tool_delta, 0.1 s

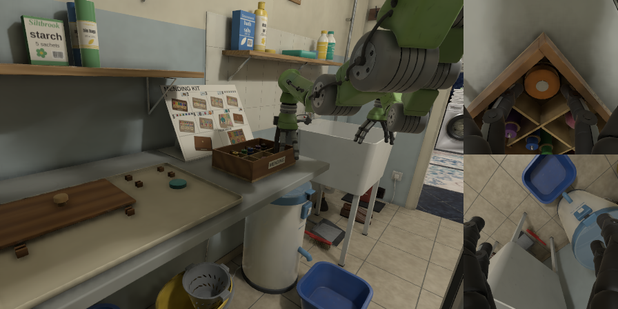R 653 270 1139, 0 100 0, -100 0 -8, 126, tips 18 -74 147, 18 74 147, -18 74 147, -18 -74 147. L 207 284 940, -1 100 0, 6 0 -100, 126, tips 18 104 128, 18 -103 129, -18 -31 155, -18 36 156. Base. Camera 331, 1 31 95, 100 -5 0

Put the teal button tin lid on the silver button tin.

R500500500500500500500 L500501465500500500500i500500500m500499500r500500500 B500500500
